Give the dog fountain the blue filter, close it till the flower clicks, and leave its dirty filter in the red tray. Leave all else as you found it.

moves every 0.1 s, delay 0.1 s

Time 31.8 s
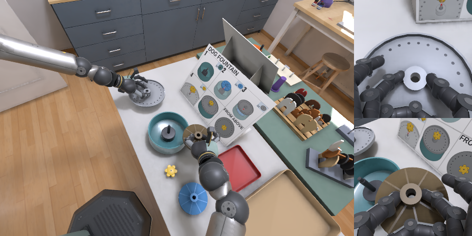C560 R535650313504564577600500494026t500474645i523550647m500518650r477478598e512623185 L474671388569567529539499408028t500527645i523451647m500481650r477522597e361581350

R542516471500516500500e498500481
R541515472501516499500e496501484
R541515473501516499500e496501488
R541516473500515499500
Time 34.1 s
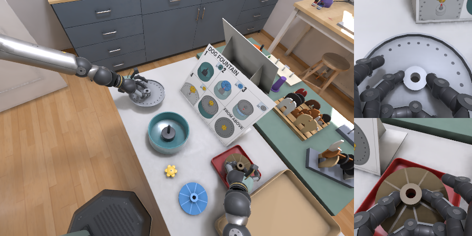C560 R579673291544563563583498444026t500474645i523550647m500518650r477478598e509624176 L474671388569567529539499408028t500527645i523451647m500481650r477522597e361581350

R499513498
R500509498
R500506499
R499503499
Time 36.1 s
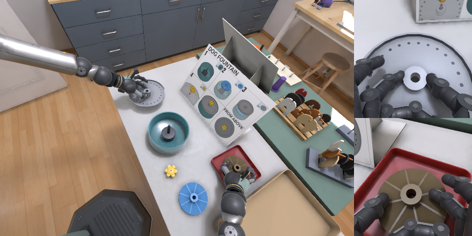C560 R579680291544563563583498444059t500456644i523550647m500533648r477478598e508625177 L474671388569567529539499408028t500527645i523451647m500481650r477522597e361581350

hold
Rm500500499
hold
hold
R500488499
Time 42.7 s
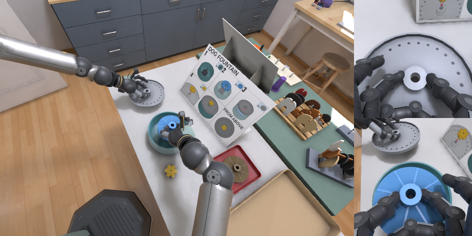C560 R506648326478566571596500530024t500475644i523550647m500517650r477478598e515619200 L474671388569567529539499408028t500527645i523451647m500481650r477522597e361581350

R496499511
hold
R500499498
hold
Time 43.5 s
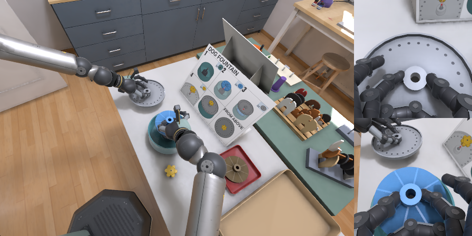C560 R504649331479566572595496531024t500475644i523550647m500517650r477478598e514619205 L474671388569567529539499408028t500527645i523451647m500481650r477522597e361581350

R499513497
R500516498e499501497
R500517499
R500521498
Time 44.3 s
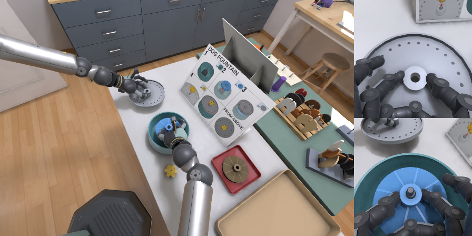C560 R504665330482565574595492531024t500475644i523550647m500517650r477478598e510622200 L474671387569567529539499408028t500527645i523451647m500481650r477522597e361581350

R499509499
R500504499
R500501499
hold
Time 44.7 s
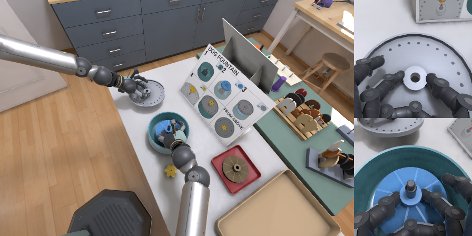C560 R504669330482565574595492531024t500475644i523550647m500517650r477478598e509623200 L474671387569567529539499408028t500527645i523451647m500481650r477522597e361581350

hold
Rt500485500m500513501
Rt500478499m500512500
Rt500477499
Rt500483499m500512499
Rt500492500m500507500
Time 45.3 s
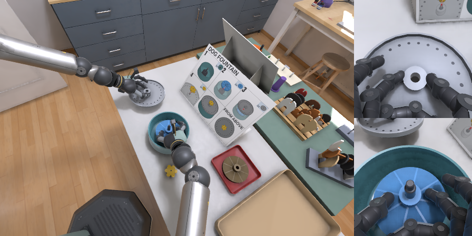C560 R504669331482565574595492531049t500460644i523550647m500527650r477478598e509623200 L474671388569567529539499408028t500527645i523451647m500481650r477522597e361581350

Rt500500501m500504500
Rt500501500
Rm500499500
hold
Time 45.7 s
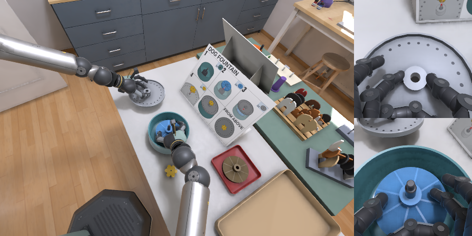C560 R504669331482565574595492531062t500454644i523550647m500533650r477478598e509623200 L474671388569567529539499408028t500527645i523451647m500481650r477522597e361581350

hold
R500488499t500499500
R500475499 L500497498
R500466499m500501499 L503490492501501500500
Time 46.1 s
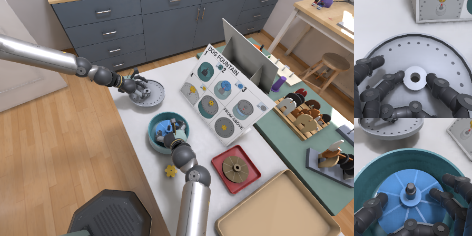C560 R504666331482565574595492530061t500454643i523550647m500533650r477478598e509623200 L474671388569567529539499408028t500527645i523451647m500481650r477522597e361581350

R499463497m500501498 L506481485501502500500
R499468493e511493501 L509472478500502500500
R500477486499499501500m500501498 L512467472500503500500
R501491474498498501500 L514468468500503500500
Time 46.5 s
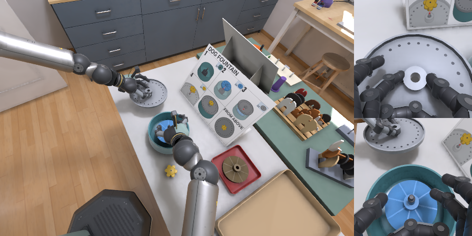C560 R504652329482565574595492531062t500453643i523550647m500533648r477478598e513621201 L477662381570566527537500407028t500527645i523451647m500481650r477522597e359578351

R501503464498497502500m500501499 L516470466500504500500
R501514459498496502500 L517475462500504500500e508497504
R502520458497496501500 L518480460500504500500
R502522457497497502500 L519486458500505500500
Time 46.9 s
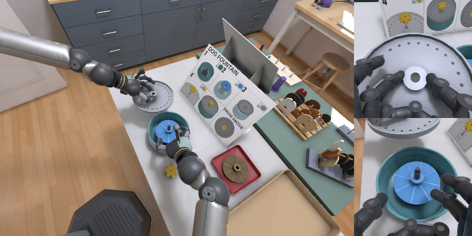C560 R505655313477567570594495535063t500453643i523550647m500534647r477478598e515621190 L485650366571566523532500405028t500527645i523451647m500481650r477522597e360576352

R501522457498497502500 L519491457500505500500
R501522459498497501500 L519497456500505500500
R502521462498497501500 L520500456500505500500
R501516470498497501500 L519502458500504500500e525515498
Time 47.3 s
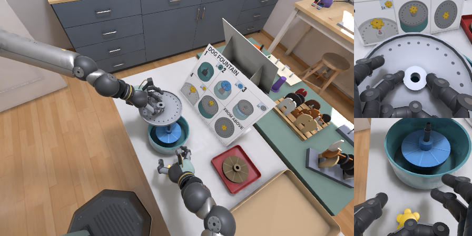C560 R507665295473570567592498539063t500453643i523550647m500534647r477478598e515621175 L495647347572567518524500403028t500527645i523451647m500481650r477522597e367580353

R501510479 L517503462501504500500e524514497
R500505489 L514502469501504499500e520512497
R499501496 L508501479
L503500489500501500500
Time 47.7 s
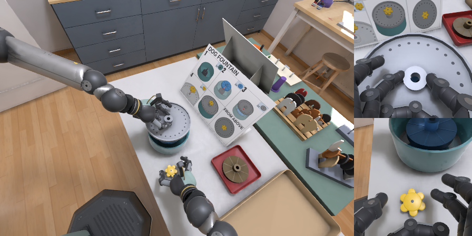C560 R508670288471570565591499541063t500453643i523550647m500534647r477478598e515619167 L503649333574566515519501402028t500527645i523451647m500481650r477522597e377587352

hold
hold
hold
hold
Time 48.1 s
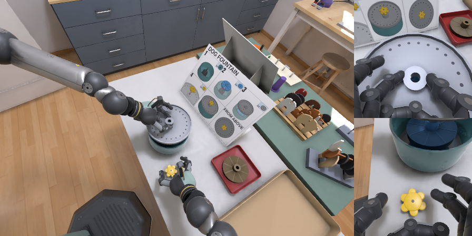C560 R508670288471570565591499541063t500453643i523550647m500534647r477478598e515619167 L503649331573566514518501402028t500527645i523451647m500481650r477522597e378588352

hold
L499499500
hold
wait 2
Rt500506502i500547487r500531542 L499502498502500500500
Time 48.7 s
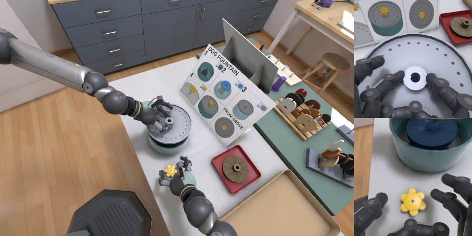C560 R508670288471570565591499541063t500453643i523550647m500534647r477478598e515619167 L503649332573566514518501402028t500527645i523451647m500481650r477522597e378588352

Rt500507502i500553482r500594549 L499504498504500501500
Rt500507501r500622521 L499508499
R500501500t500505500 L499511499501500500500
R499508499500499501500t500505500i500505496 L499514499
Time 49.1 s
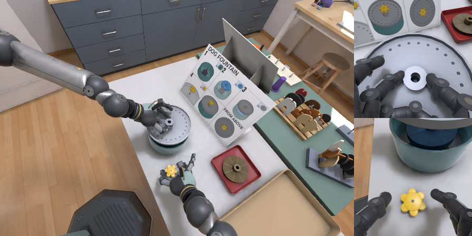C560 R508670288471570565591499541057t500459645i523600631m500534647r477577646e515619167 L503652331573567517518504402028t500527645i523451647m500481650r477522597e379589351

R498515499t500503500i500501499m500496499r500513490 L499513499
R499519499499499500500t500506500i500497502m500489498r500501499 L499514499
R499520498499498500500t500501500i500501500m500501500r500502498 L499514499
R499518498t500501500 L499512499
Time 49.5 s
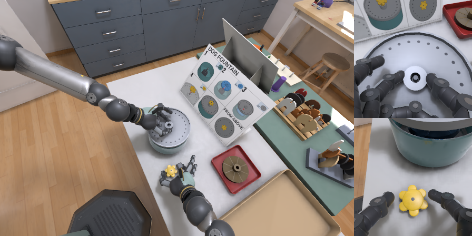C560 R508677288470571564591501542047t500464645i523600630m500528646r477600631e514620168 L503659331573567516518504402028t500527645i523451647m500481650r477522597e379592350

R499515499500499500500 L499508500
R499508499
R499502499
hold
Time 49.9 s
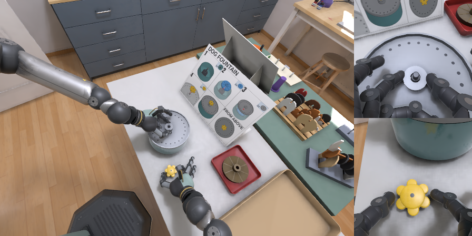C560 R507682288468571563590501544052t500464645i523603629m500534647r477602629e512621169 L503662331573567517518504402028t500528645i523451647m500482650r477522597e379594349

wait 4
R499499500
L499500499
hold
hold
Lt500511500m500490500
Lt500520499m500487500
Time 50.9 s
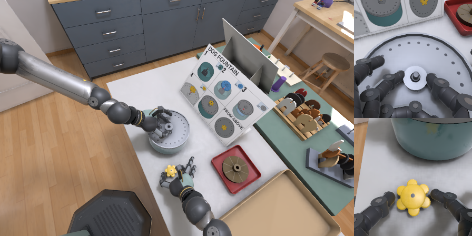C560 R507682288469571563590501544052t500464645i523603629m500534647r477603629e512621169 L503662331573566517518504402029t500528645i523451647m500481650r477522597e379594349

Lt500523498m500487500
Lt500511499m500489499
Lt500498500m500494498
Lt500491501m500497497
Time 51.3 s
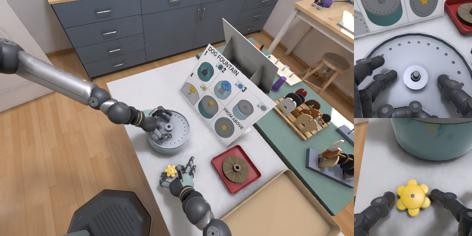C560 R507682288469571563590501544052t500464645i523603629m500534647r477603629e512621169 L503662331573567517518504402061t500546644i523451647m500467650r477522597e379594349

hold
Lt500494500
hold
hold
hold
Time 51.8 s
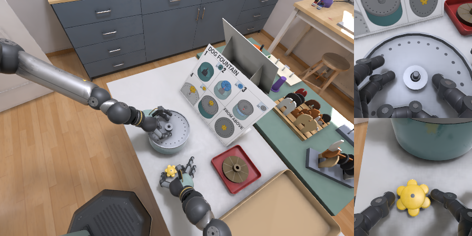C560 R507682288469571563590501544052t500464645i523603629m500534647r477603629e512621169 L503662331573567517518504402054t500537645i523451647m500466647r477522597e379594349

Rt500504500m500496500 L499487500e501492504
Rt500507500m500493500 L498475502
Rt500510500m500490500 L495472508500499500500
Rt500505500m500496500 L492475516500498500500
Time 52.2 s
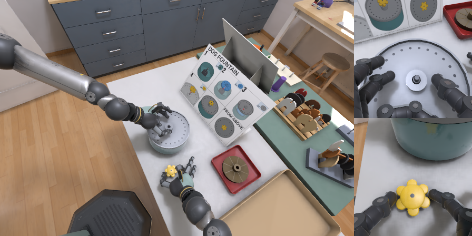C560 R507682288469571563590501544044t500468645i523603629m500530647r477603629e512621169 L503655332573566517519504402053t500537645i523451647m500465647r477522597e379591350

Rt500510498i500498502m500485496r500498502 L486484528500497500500
Rt500521492i500495504m500467486r500494505 L482491538499496500500
Rt500532486i500494505m500453474 L479496542498495500500e478481505
Rt500532486i500494505r500494505 L478496544499495499500e478480504
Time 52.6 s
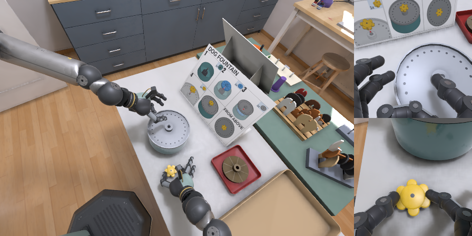C560 R507682288469571563590501544036t500472645i523600632m500525646r477599632e512621169 L496649346572567520524503403053t500537645i523451647m500465647r477522597e371584352

Rt500533485i500494505m500455474r500494505 L478496545499495499500
R500498499t500532486i500494505m500454474r500494505 L478496544499495500500
R500488499i500493505r500493505 L479496543499495500500
R499477500m500453473r500496503 L479496544499495500500
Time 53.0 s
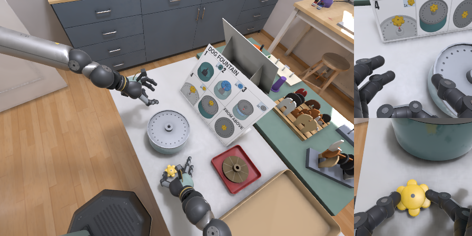C560 R507681288469571563590501544034t500473644i523593637m500525646r477593638e512621169 L485648365571566524531501405053t500537645i523451647m500465647r477522597e361576353

R499467505 L479496543499495500500
R499460510t500531487i500497502r500499501 L480496539499496499500
R499456515 L485496530500496499500
R498456521 L489497521500497500500
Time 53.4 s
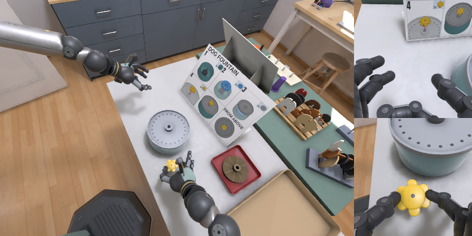C560 R507666291469571563590500544034t500473644i523588641m500525646r477589640e516619171 L476647383570566528538500407053t500537645i523451647m500465647r477522597e355571352

R498460529500501500500 L494498511
R498468537
R498482543
R498492548500501500500
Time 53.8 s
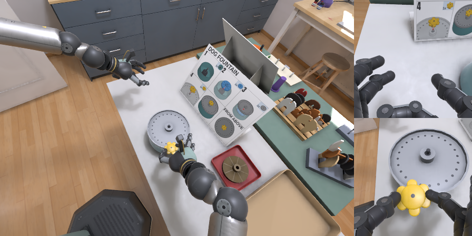C560 R506651305470571564590500543034t500473644i523587641m500525646r477589640e520617184 L473647388569566529539499408053t500537645i523451647m500465647r477522597e353569351

R498497547
R498498543501501499500
R499499534501501499500
R499499524
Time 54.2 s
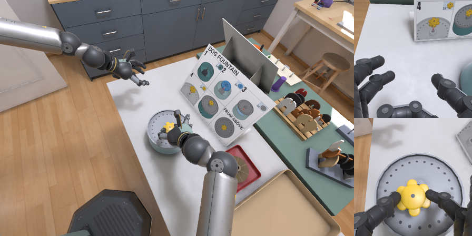C560 R503650326470571564591500542034t500473644i523587641m500525646r477589640e520615205 L473647388569566529539499408053t500537645i523451647m500465647r477522597e353569351

R500499511
hold
hold
hold
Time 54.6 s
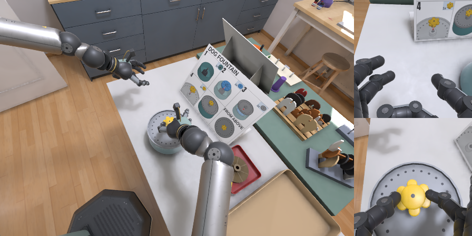C560 R503650331471571564591500542034t500473644i523587641m500525646r477589640e519614211 L473647388569566529539499408053t500537645i523451647m500465647r477522597e353569351

hold
hold
hold
R500499498
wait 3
R499501499
R499503499
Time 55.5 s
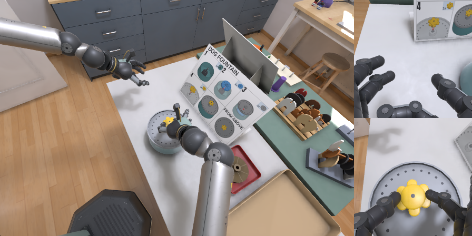C560 R503650330471571564591500541034t500473644i523587641m500525646r477589640e519614210 L473647387569566529539499408053t500537645i523451647m500465647r477522597e353569351

R499507499
R500511499
R500513498
R500514498500501500500
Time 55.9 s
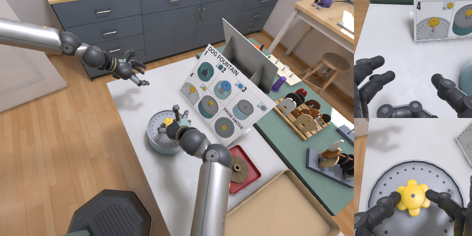C560 R503653331471571564591500541034t500473644i523587641m500526646r477589640e518615210 L473647387569566529539499408053t500537645i523451647m500465647r477522597e353569351

R500513498
R500517498
R500517498
R500515498
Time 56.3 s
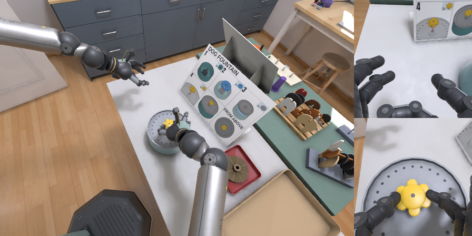C560 R503656331471570566591499541034t500474644i523587641m500526646r477589640e517616209 L473646387569566529539500408053t500537645i523451647m500465647r477522597e354569351

R500509498e502498501
R500502498
R499497498
R499492498
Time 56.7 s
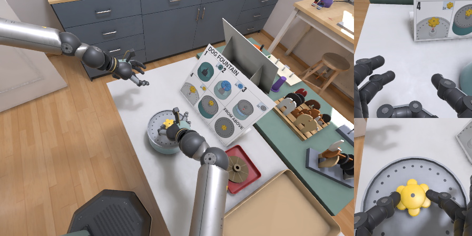C560 R503656331471570565591499541034t500474644i523587641m500525646r477589640e518615209 L473647388569566529539499408053t500537645i523451647m500465647r477522597e354570351

R499492498
hold
hold
hold
